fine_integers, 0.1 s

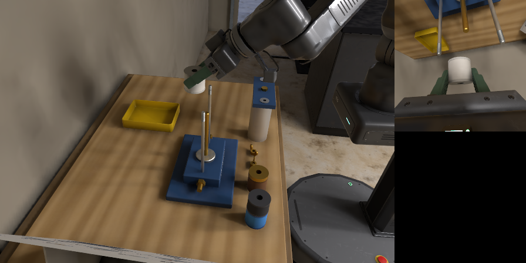R 645 275 1075, 71 -18 -68, 25 97 0, 46. Base. Camera 592 883 1408, 6 -78 -62, -100 -8 0
64482,27464,107541,2948,23042,-1280,4567,0,0,0

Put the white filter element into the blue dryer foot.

61931,29892,105247,2639,23077,-1164,3571,-9,-16,-1
